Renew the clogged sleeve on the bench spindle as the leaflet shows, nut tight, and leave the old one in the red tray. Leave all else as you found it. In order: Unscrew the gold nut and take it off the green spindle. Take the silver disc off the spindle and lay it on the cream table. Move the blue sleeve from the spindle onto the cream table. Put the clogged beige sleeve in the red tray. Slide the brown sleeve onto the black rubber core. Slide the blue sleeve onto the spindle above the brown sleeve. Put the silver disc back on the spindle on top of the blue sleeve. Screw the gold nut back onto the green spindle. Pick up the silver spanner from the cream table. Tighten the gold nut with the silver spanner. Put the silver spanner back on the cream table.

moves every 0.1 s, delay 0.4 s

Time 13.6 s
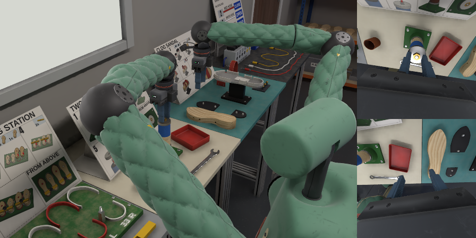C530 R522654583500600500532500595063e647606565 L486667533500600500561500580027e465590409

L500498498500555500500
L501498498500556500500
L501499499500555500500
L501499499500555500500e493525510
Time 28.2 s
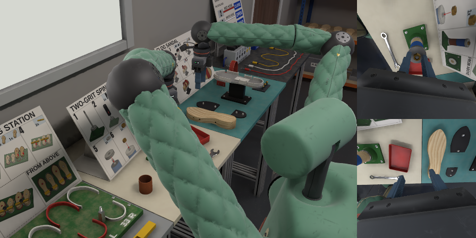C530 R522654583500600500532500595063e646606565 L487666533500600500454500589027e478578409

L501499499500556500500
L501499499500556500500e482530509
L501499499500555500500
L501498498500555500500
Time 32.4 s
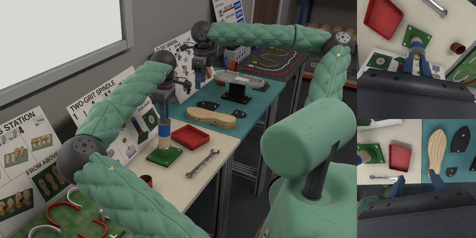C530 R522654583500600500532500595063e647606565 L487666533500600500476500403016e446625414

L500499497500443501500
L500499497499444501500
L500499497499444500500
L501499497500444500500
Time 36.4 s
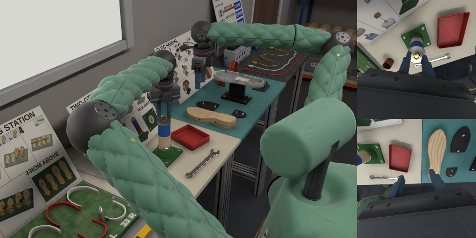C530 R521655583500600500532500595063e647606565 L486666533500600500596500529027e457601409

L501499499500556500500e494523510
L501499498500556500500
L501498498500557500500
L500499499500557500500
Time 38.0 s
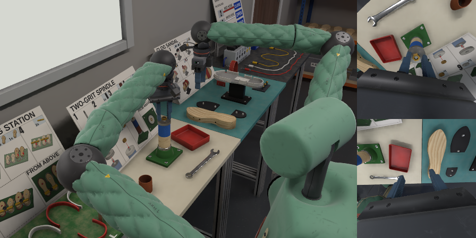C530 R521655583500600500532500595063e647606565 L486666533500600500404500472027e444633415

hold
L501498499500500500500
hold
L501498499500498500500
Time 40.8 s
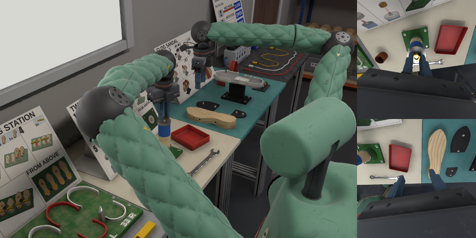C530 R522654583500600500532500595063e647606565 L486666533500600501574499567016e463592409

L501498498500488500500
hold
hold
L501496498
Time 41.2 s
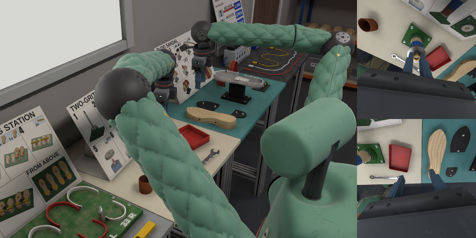C530 R522654583500600500532500595063e647606565 L486665533500600500514500599016e474582409

L501494498
L501493498
L501493499
hold
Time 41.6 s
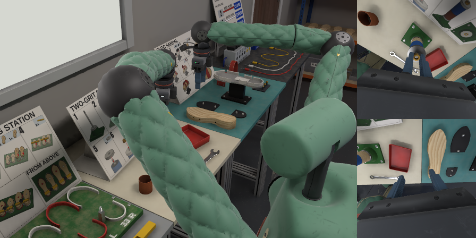C530 R522654583500600500532500595063e646606565 L486665533500600500507500600016e475580409

hold
hold
R496499491 L500488498
R489500482500500500504 L499478494
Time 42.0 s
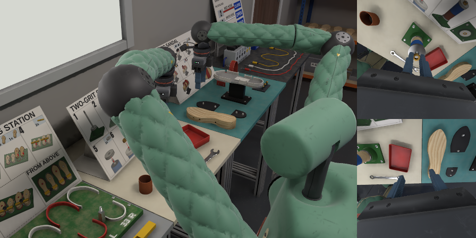C530 R522654583500600500532500595063e647606565 L487663533500600500508500600016e475580409

R482500472 L490477479
R476501464e476489505 L481485463e488492473
R472502459e472484503 L476491453e484492465
R472502458e470483502 L475496451e482495464
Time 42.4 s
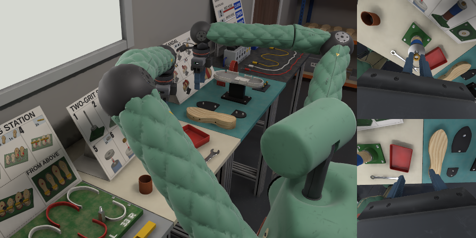C530 R520655581500600500532500595063e646606565 L486660533500600500508500600016e476580408

R473502459500500501500e469482501 L475499452e482498464
R472502460e466480499 L476499452e482499462
R473502460e464479496 L476499452e483500462
R472502459e462478494 L475498451e484501461
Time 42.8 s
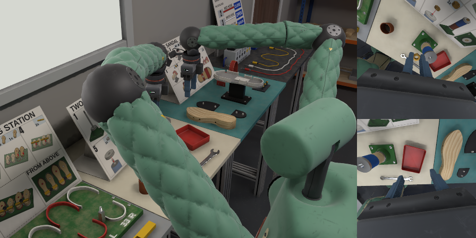C530 R510656566501600500532499595067e637599565 L478655517500600501508500600016e472574394

R472502458e461477493 L474498450e485502459
R474502461e462480492 L475498451e487503460
R480501470e469485494 L475498451e488505460
R486500479 L475499451e488506459
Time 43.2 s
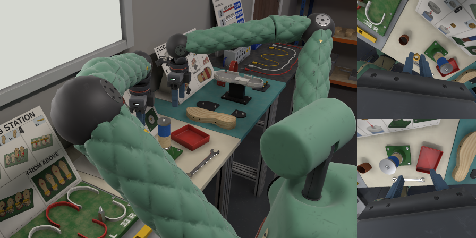C530 R498658549501600501532499595067e625590563 L468655496500600500508500600016e465572375

R494499489 L476498453e489507459
L476498452e491509459
R501498499 L475499451e492510457
L475499450e493511457
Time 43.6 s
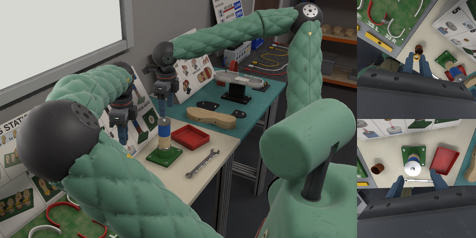C530 R488659534500600501532499595067e611580558 L457655475500600500508500600016e461572354

L475498451e494512459
L476498453e495513461
L481499463e496511471
L487499474e497508481
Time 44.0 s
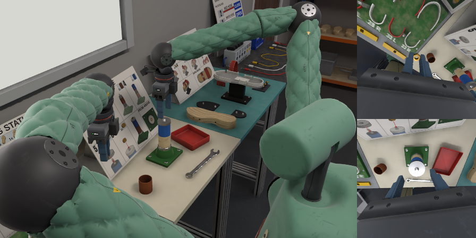C530 R487659532500600500532500595067e609579557 L446655455500600500508500600016e458574333

L494498487e497505493
Le497503500
L500499499
hold
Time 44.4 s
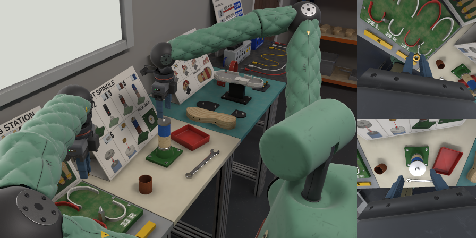C530 R487659532500600500532500595067e609579557 L437655437500600500508500600016e458578314

hold
hold
R500505499500500500497
R500512501500500500494
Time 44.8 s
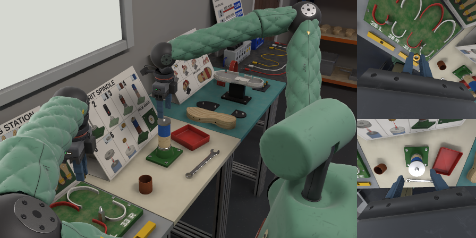C530 R487659532500600500532500595067e609579557 L436655435500600500508500600016e458579312

R500517501 L501499499
R500518500
R500515499
R501509499
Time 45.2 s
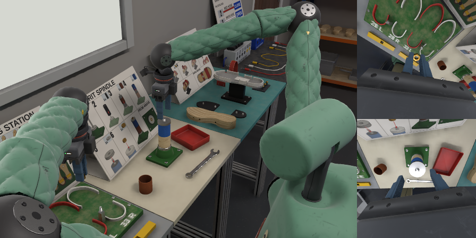C530 R487661532500600500532500595062e608579558 L436655435500600500508500600016e458579312

R501504498
R501501499500500500503
hold
hold
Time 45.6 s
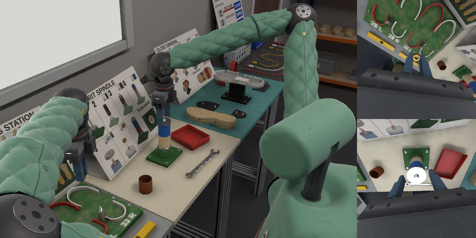C530 R486669533500600500532500595061e606581560 L436655435500600500508500600016e458579312

R500498498500500500476
hold
hold
R501498499
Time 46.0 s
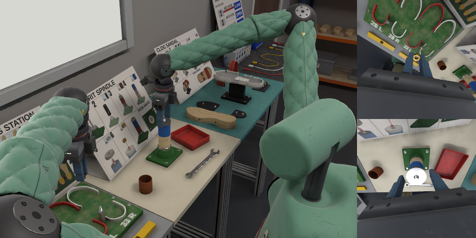C530 R486670533500600500532500595064e606581560 L436655435500600500508500600016e458579312

hold
hold
hold
R501492499501500500490
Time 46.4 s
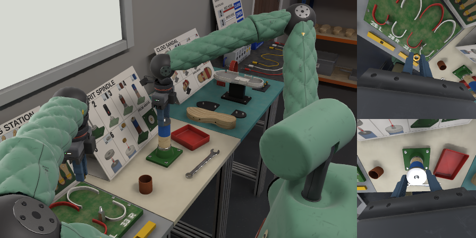C530 R486670533500600500532500595048e606581560 L436655435500600500508500600016e458579312

R501485499
R501481498
R501481498
R501487499
hold
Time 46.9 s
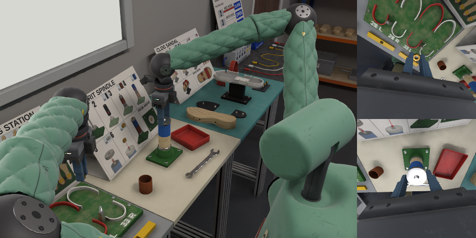C530 R486668533500600500532500595048e606581560 L436655435500600500508500600016e458579312

hold
hold
hold
hold
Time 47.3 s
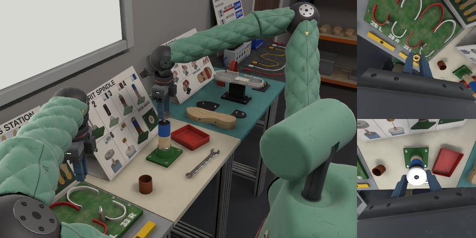C530 R486662533500600501532499595048e608580558 L436655435500600500508500600016e458579312

R501498488
R500498475
R500498461e484500502
R500497451e480499501
R501498447e477498501
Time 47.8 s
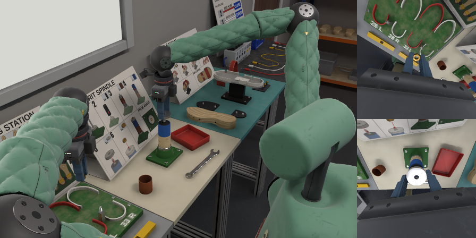C530 R486662533500600500532499595048e608580558 L436655435500600500508500600016e458579312

R501498444e473498502
R501499445e469503506
R501500444e467498500
R500507446e463499500
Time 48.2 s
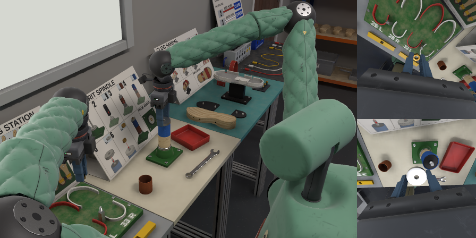C530 R486662518500600501532499595048e603578557 L436655435500600500508500600016e458579311

R501515449e457505504
R501528459e456510507
R501540470e454516510
R501548483e458522514
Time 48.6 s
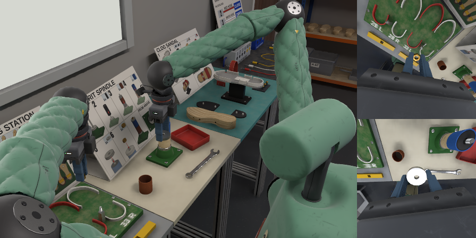C530 R487663495500600501532499595048e593577557 L436655435500600500508500600016e458579312

R501552492e462520511
R500552497499500501500e467515505
R501551498e467514503
R501541499e470521509
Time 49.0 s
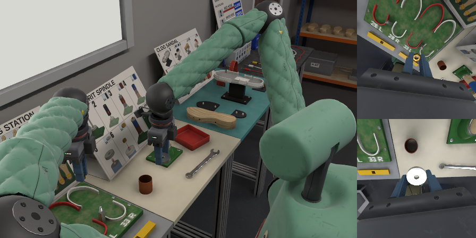C530 R487674478500600501532499595048e576579558 L436655435500600500508500600016e458579312

R501532499e474527513
R501520500e482521510
R501512500e487512504
R501504499
